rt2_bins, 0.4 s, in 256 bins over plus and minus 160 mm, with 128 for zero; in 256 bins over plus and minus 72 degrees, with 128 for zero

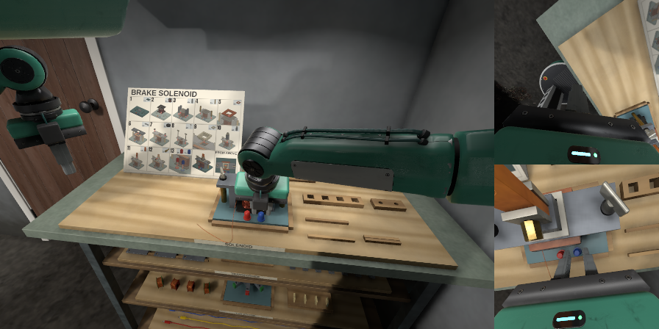R 361 -242 69, 34 -5 -94, -15 -99 -1, 24. L 377 194 186, 1 -1 -100, 64 -77 1, 0. Base. Camera -66 -195 448, 86 -2 -50, -3 -100 0

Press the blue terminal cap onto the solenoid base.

0 106 126 177 127 128 131 92 128 128 128 128 128 128 255 128 128 128
